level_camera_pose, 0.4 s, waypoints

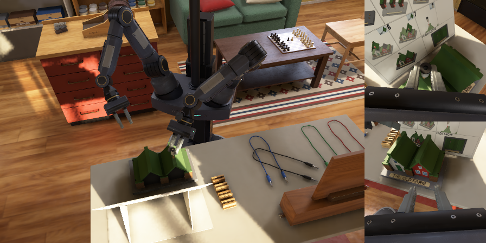R -303 959 965, 44 64 -63, -82 1 -57, 36. L -79 963 798, -40 65 -65, -85 2 53, 19. Base. Camera 1148, -3 70 71, 100 4 0
R424740491544564437418501443036 L480741450460565435415502553019 B500500500

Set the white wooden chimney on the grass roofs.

R424740491542564436417500445036 L480743450461565435415501552000 B500499500
